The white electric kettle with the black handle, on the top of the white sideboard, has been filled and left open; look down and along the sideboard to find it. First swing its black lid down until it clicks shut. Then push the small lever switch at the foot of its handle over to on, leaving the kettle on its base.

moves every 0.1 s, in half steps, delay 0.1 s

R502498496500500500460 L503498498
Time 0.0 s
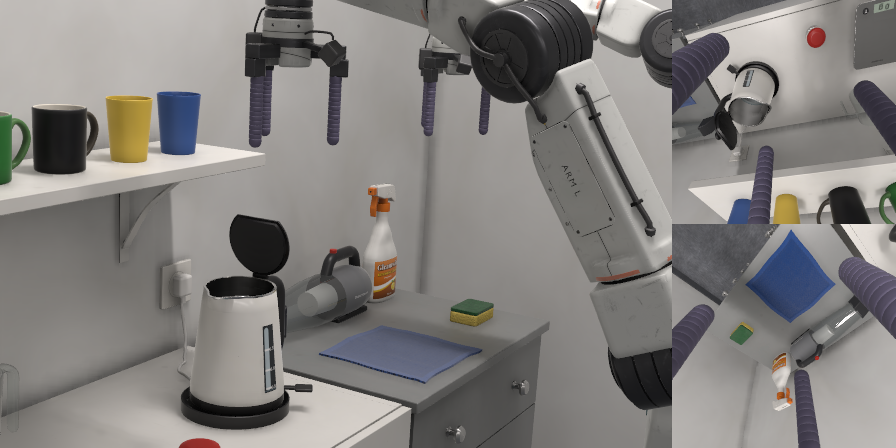C513 R550567722500600500446500416116e635524675 L483559612500600500446500416116e554520547

R485508491500496503460
R459522484499488508460
R434536476497482515460 L500500497
R418546468498478520460
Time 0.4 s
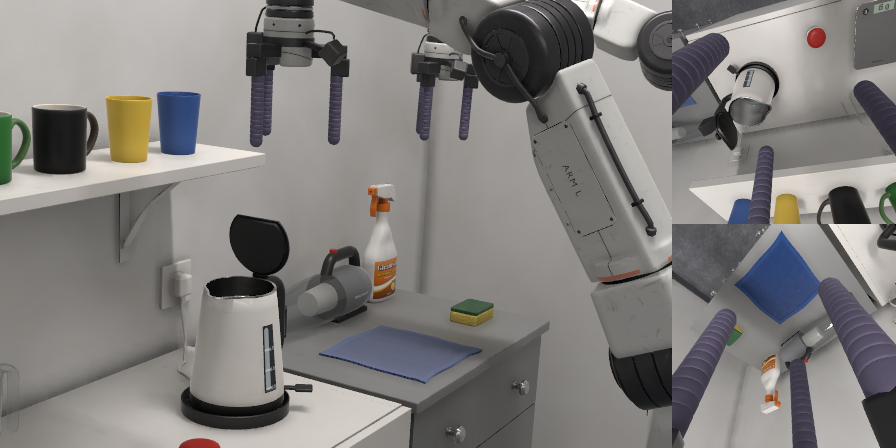C513 R541572719494600498453496412067e633526677 L483559612500600500446500416116e554520548

R413550462497476522460
R412550457496474524460
R413548455496474524474
R414550453497476522500
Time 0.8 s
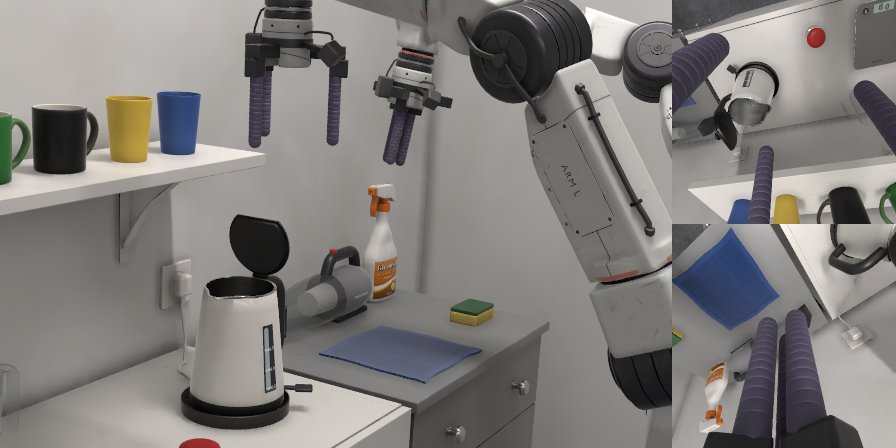C513 R524582712481598494470488405009e629529681 L483559612500600500446500416116e554520548

R415550450497476522500
R415550450496474524500
R416550449496474524500
R418550448496474524500
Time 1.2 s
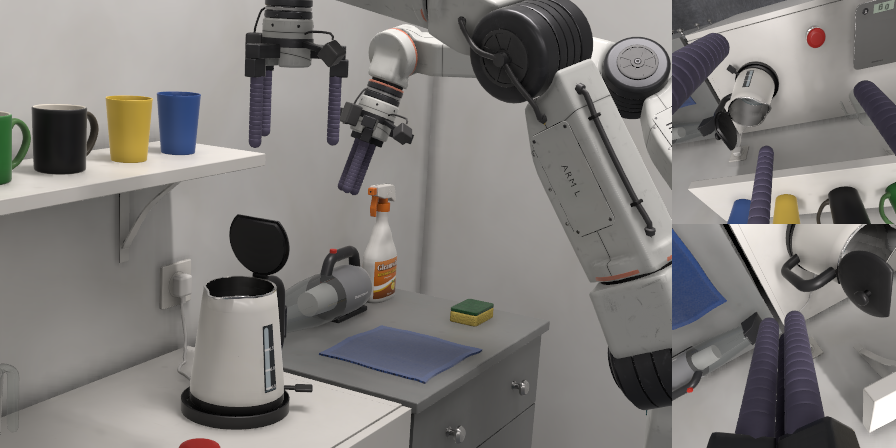C513 R502595700466593485494482402008e620539686 L483559612500600500446500416116e554520547

R422546447497476522500
R430540451496478521500
R442534456497482518500e460538504
R455526466498486514500
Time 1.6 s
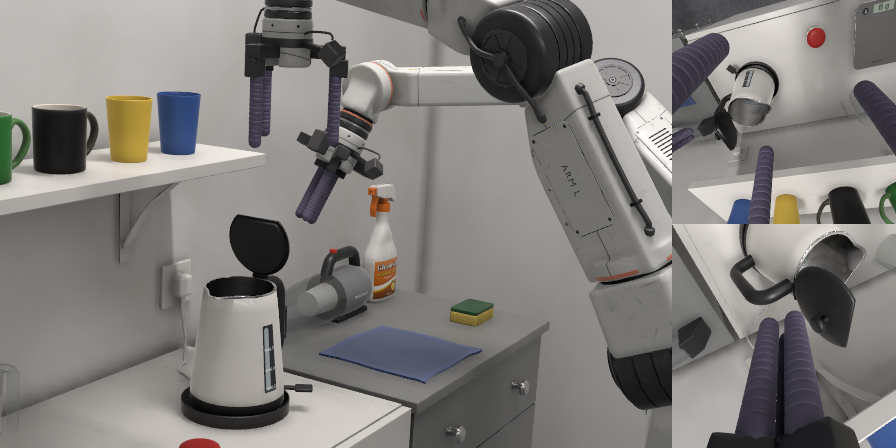C513 R486605690456587476513480403008e612547688 L483559612500600500446500416116e554520547

R474514480500490510500
R491504492
hold
hold
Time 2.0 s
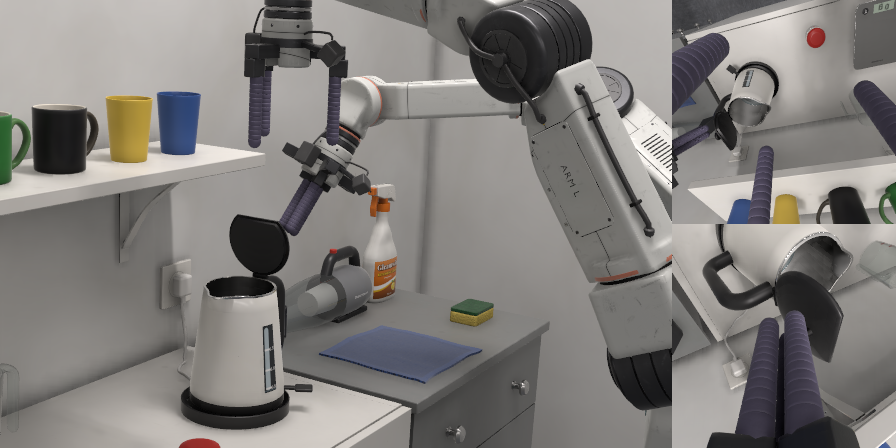C513 R483607687454585475518481404008e610549689 L483559612500600500446500416116e554520547

hold
hold
R504498499
R506496498
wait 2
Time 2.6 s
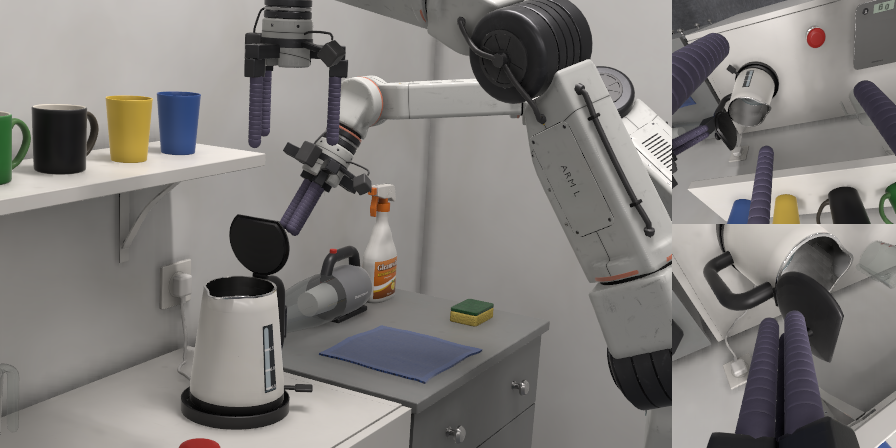C513 R483607687454585475518481403008e611549689 L483559612500600500446500416116e554520547

hold
hold
hold
R488500476
R476502450
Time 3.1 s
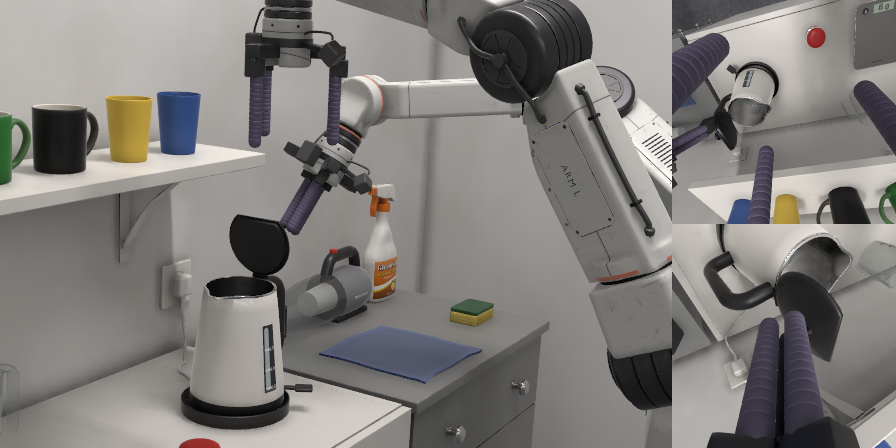C513 R483607687454585475518481403008e610549689 L483559612500600500446500416116e554520547

R467506437
R464512432
R465528433
R470542440
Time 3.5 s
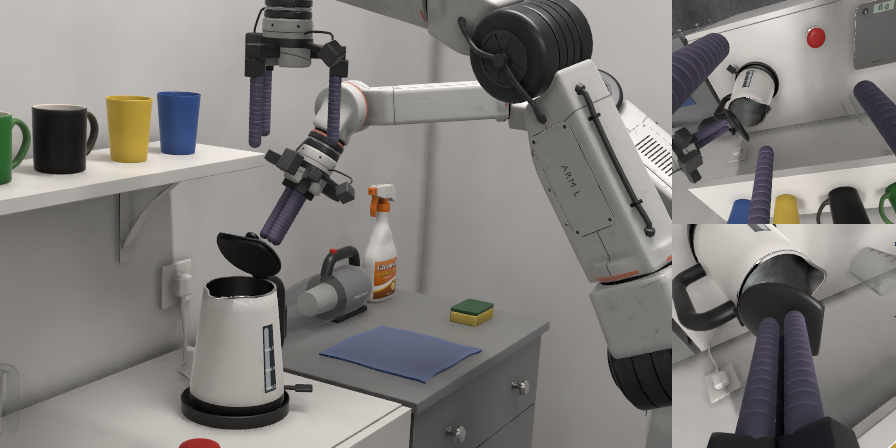C513 R475610673454585475518481403008e604550683 L483559612500600500446500416116e554520547

R477546452
R484546467
R491538479
R497530487
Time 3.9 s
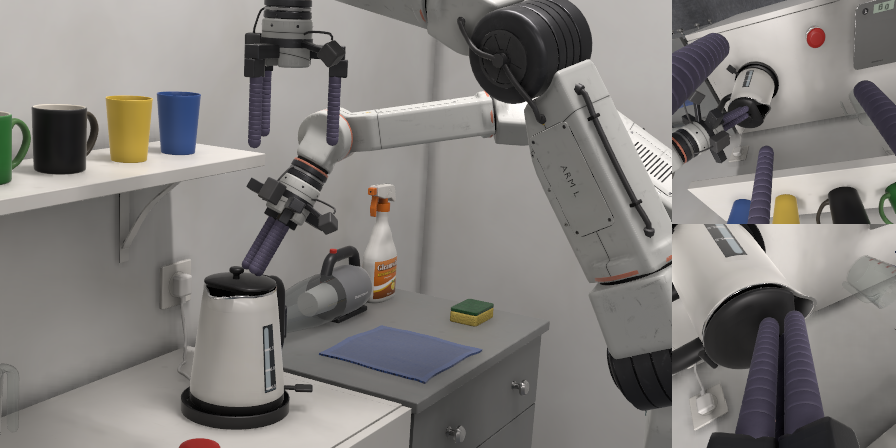C513 R469621663454585475518481403008e597554679 L483559612500600500446500416116e554520547

R501524492
R503520495
R502522496
R502524496
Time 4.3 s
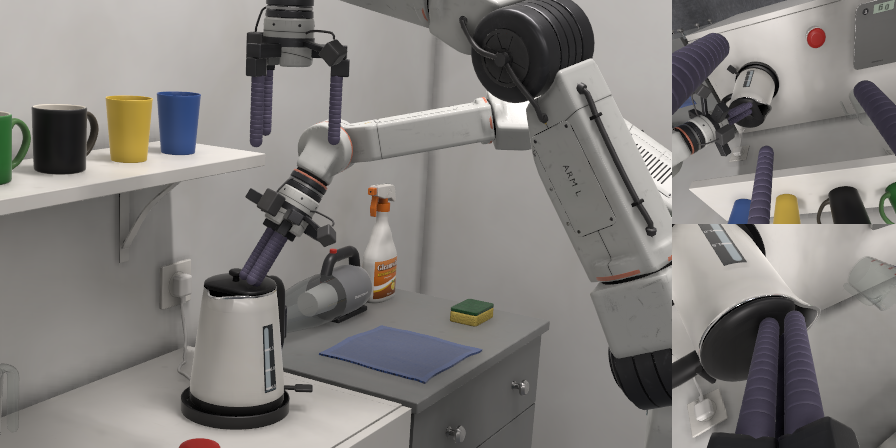C513 R469623663452584475518482403008e596555679 L484559612500600500446500416116e554520547

R502526496
hold
hold
R519504498
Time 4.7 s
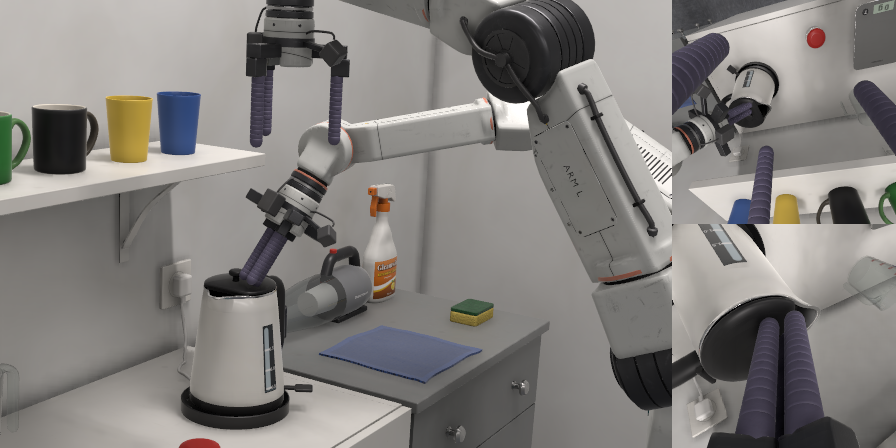C513 R469623663452584475518482403008e596555679 L483559612500600500446500416116e554520548

R538486503
R564478513
R584478522e566460534
R587516525e558478538
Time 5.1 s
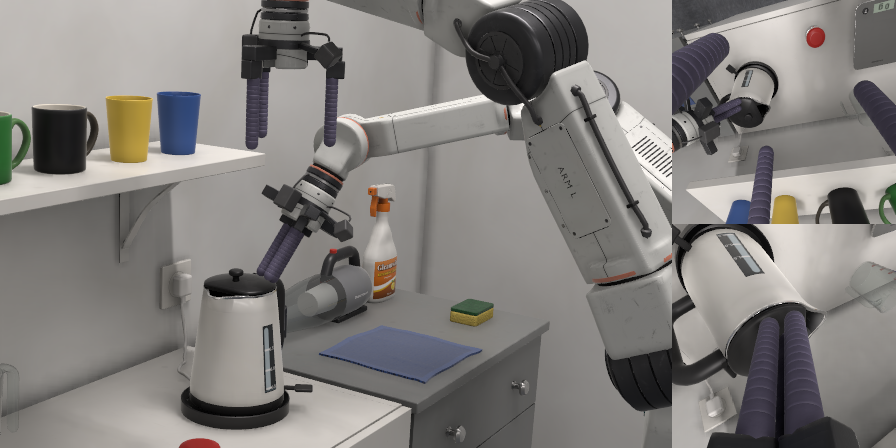C513 R481621665453585475518481403008e608547685 L483559612501600500446500416116e554520547

R570556524499500498500e538504538
R543584519
R526596513
R512598508
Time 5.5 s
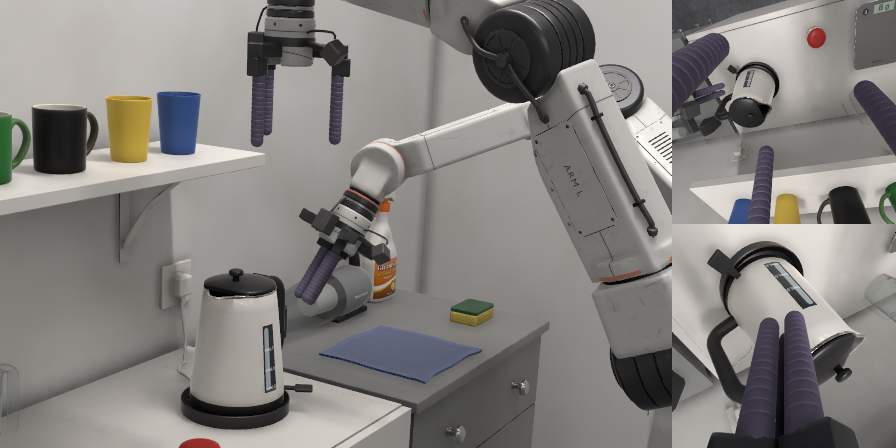C513 R492637670454585474518480404008e614550693 L483559612500600500446500416116e554520548

R505596503
R501590502
R497582500
R494568499
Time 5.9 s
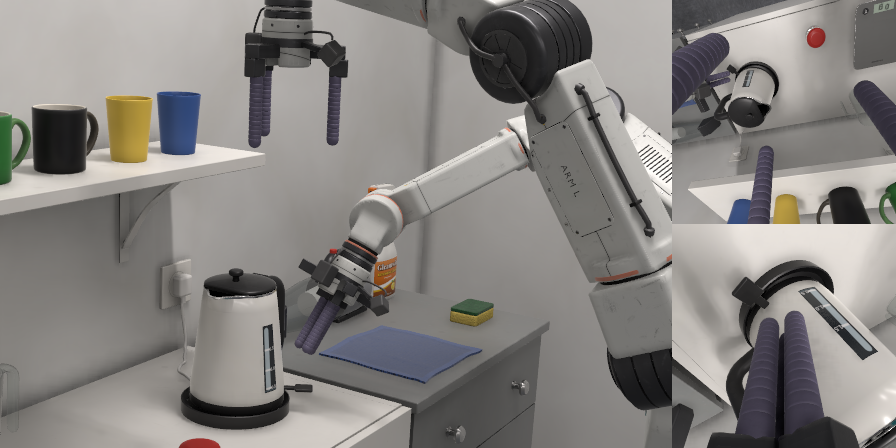C513 R492656670454585474518480404008e610557695 L483559612500600500446500416116e554520547

R494550499
R497524500
R502504499
hold
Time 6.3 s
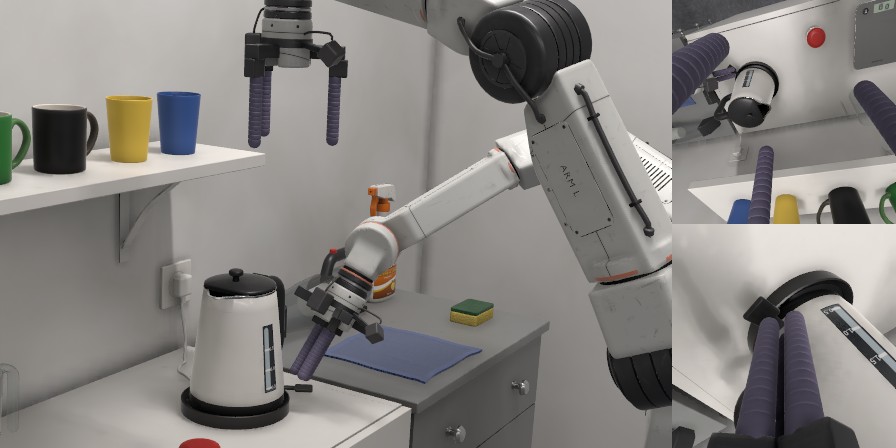C513 R490665671454585474518480404008e606564696 L483559612500600500446500416116e554520547

hold
hold
hold
R502512499
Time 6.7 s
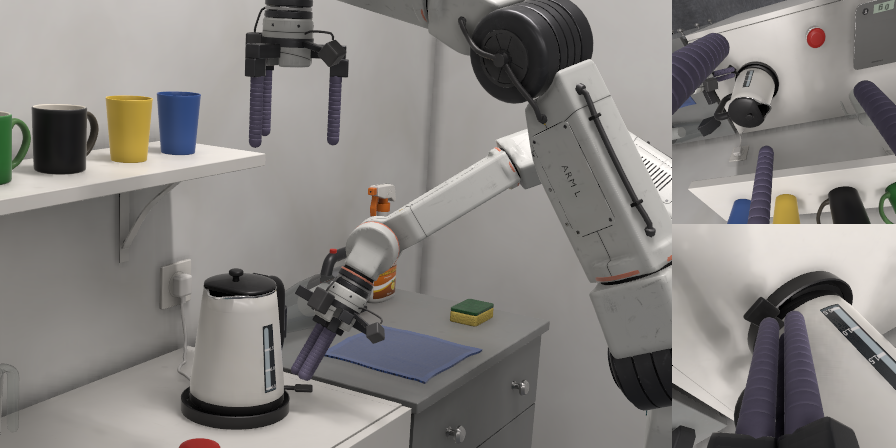C513 R490665671454585474518481404008e606564696 L483559612500600500446500416116e554520547

R502522499
R502524499
R502518499
R502512499
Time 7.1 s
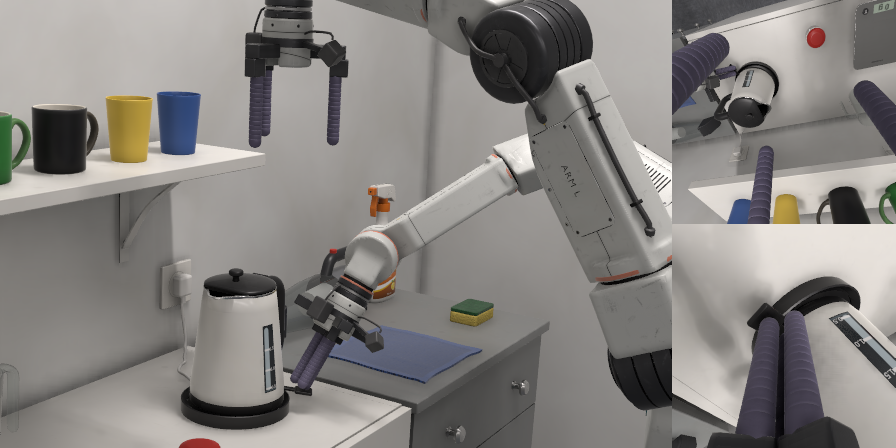C513 R490670671454585474518480404008e605566696 L483559612500600500446500416116e554520547

hold
hold
hold
R517476499
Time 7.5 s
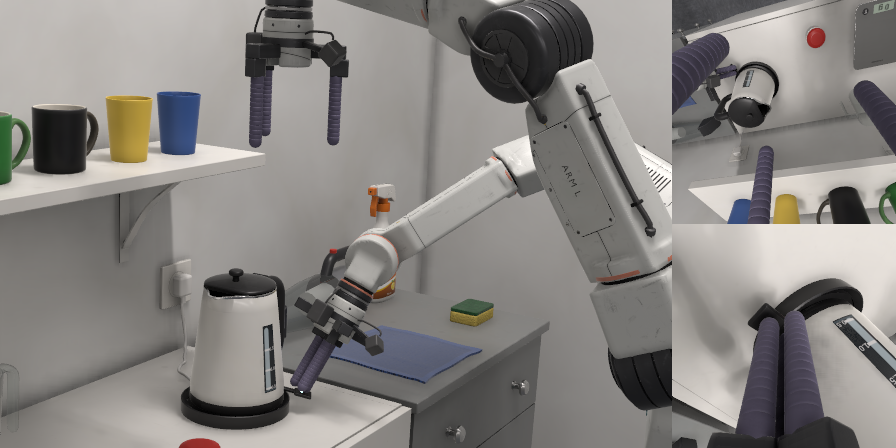C513 R490670671454585474518481404008e605567696 L483559612500600500446500416116e554520547

R536450500500500500540
R554430500500500500540
R567424500500500500540
R572426501500500500540
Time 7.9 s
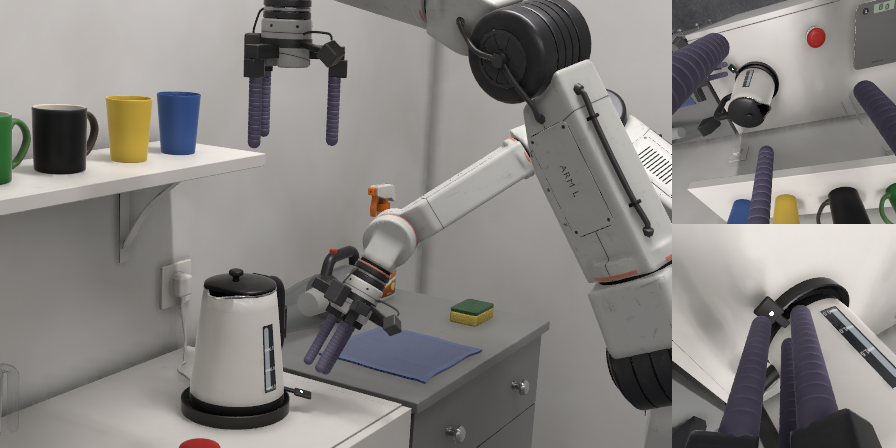C513 R501657671453584475518481403048e617555698 L483559612500600500446500416116e554520547

R574430500500500497540e569448504
R575434501500498497540e572452501
R574436500499498498540
R566446499499500498527
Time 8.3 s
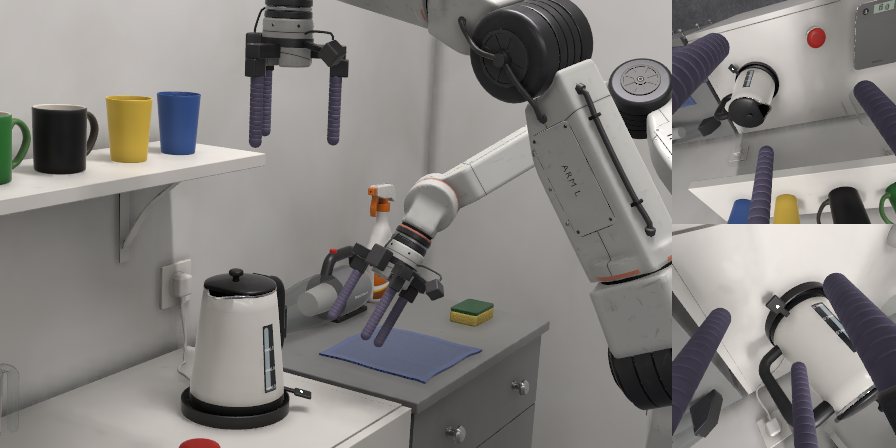C513 R517642671453584474518480404105e635544699 L483559612500600500446500416116e554520547

R551458500
R528476500
R509492498
hold
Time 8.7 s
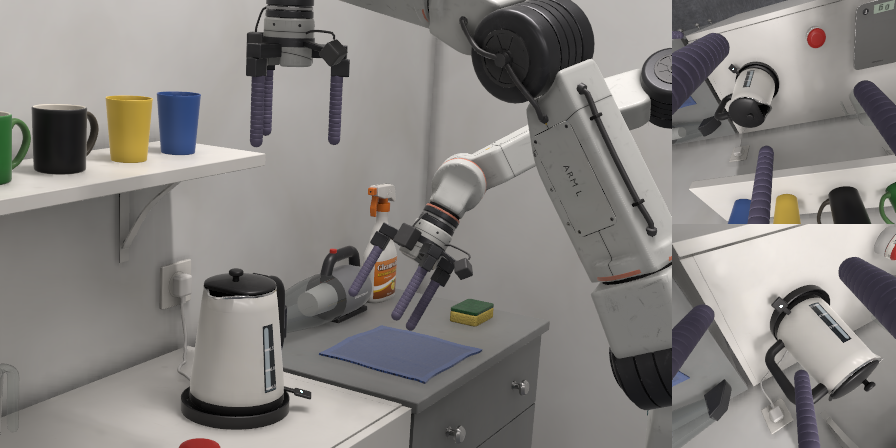C513 R524637671453585474518480404116e642541699 L483559612500600500446500416116e554520548

hold
hold
hold
hold
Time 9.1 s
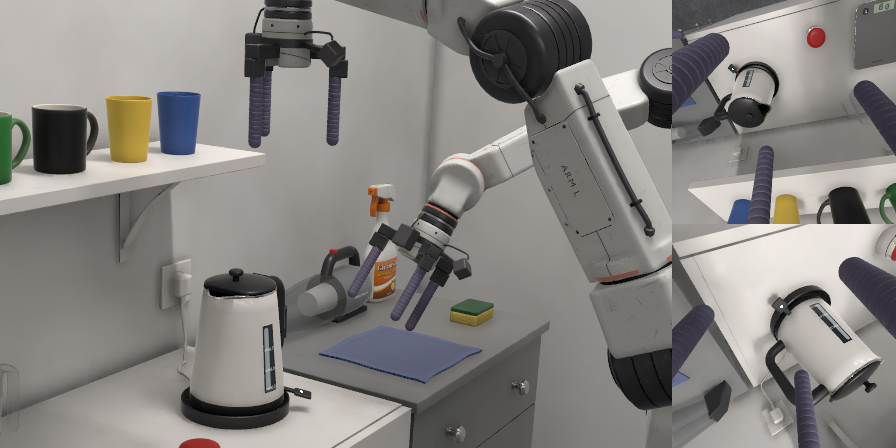C513 R524637671454585474518480404116e642541699 L483559612500600500446500416116e554520548

hold
hold
hold
hold
hold
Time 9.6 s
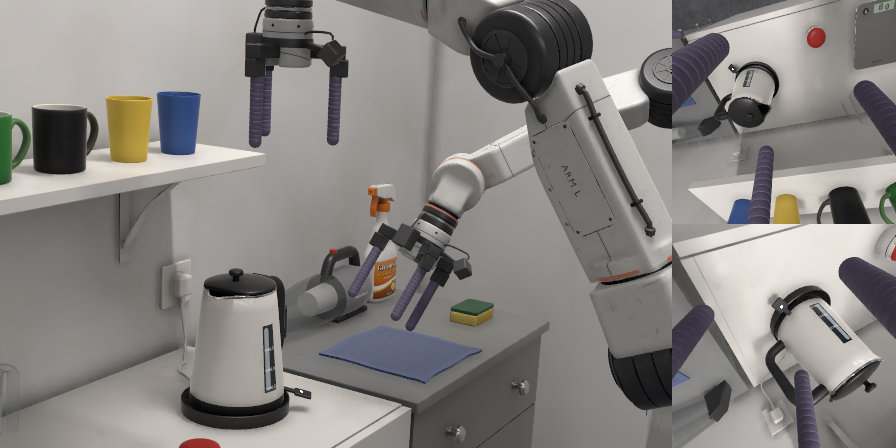C513 R524637671454585474518480404116e642541699 L483559612500600500446500416116e554520548

hold
hold
hold
hold
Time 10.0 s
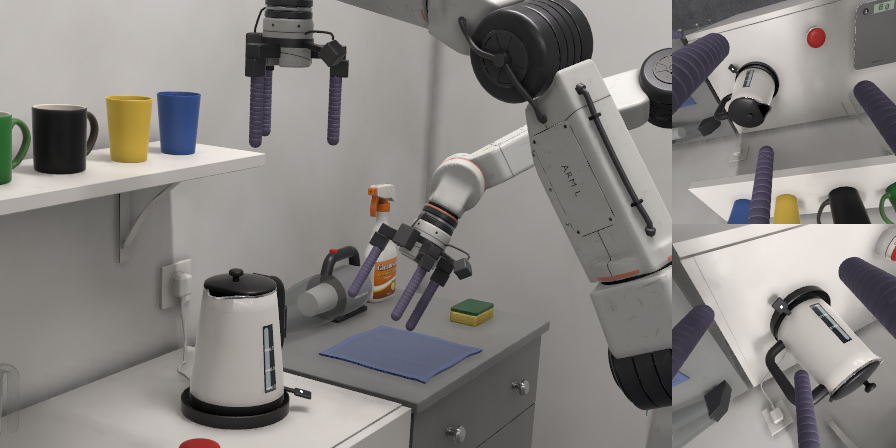C513 R524637671454585474518480404116e642541699 L483559612500600500446500416116e554520548

hold
hold
hold
hold
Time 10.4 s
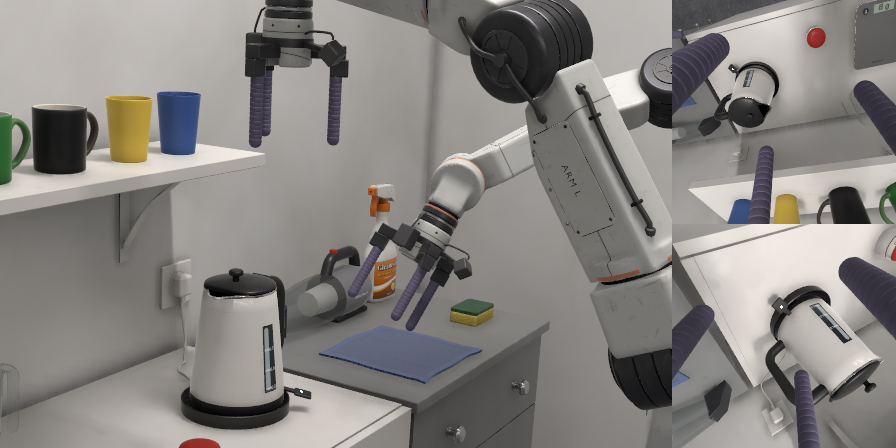C513 R524637671454585474518480404116e642541699 L483559612500600500446500416116e554520548

done
